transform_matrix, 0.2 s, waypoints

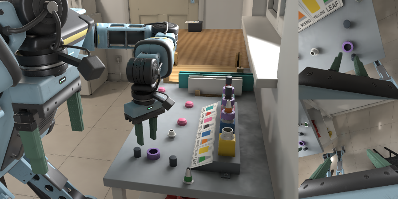R 340 -314 271, 0 0 -100, 0 -100 0, 110. L 382 51 60, 0 -1 -100, -64 -77 0, 36. Base. Camera 581 -666 515, -23 88 -41, 97 23 -5
right matrix: 1.000 -0.002 0.000 0.340 -0.002 -1.000 0.000 -0.314 0.000 0.000 -1.000 0.271; gripper: 0.110
left matrix: 0.769 -0.639 0.000 0.382 -0.639 -0.769 -0.006 0.051 0.005 0.005 -1.000 0.060; gripper: 0.036
base: 0.000 0.000 0.000

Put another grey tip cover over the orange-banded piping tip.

left matrix: 0.905 -0.426 -0.003 0.358 -0.426 -0.905 -0.009 0.042 0.001 0.009 -1.000 0.048
